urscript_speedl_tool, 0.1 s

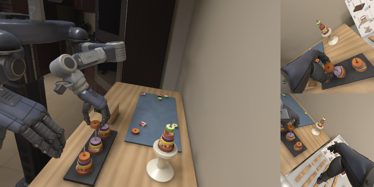R -199 269 269, 0 100 1, 98 0 18, 96, tips 15 -12 123, 21 106 124, 4 106 125, -13 107 122, -28 104 102. L -125 391 535, 0 100 0, -100 0 -1, 30, tips 15 -22 125, 24 -68 126, 6 -67 125, -10 -42 58, -22 -41 53. Base. Camera 542, 5 42 91, 99 -12 0

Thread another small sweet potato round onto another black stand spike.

speedl(in_tool([0.000, 0.000, 0.000, 0.00, 0.00, 0.00]), a=5) # right
rq_move(0) # right
set_thumb([0.000, 0.000, 0.000]) # right
set_index([0.000, 0.000, 0.000]) # right
set_middle([0.000, 0.000, 0.000]) # right
set_ring([0.000, 0.000, 0.000]) # right
set_little([0.000, 0.000, 0.000]) # right
speedl(in_tool([-0.004, -0.007, 0.031, 0.00, 0.00, 0.00]), a=5) # left
rq_move(216) # left
set_thumb([0.000, 0.000, 0.000]) # left
set_index([0.000, 0.000, 0.000]) # left
set_middle([0.000, 0.000, 0.000]) # left
set_ring([0.000, 0.000, 0.000]) # left
set_little([0.000, 0.000, 0.000]) # left
set_base([0.000, 0.000, 0.00])
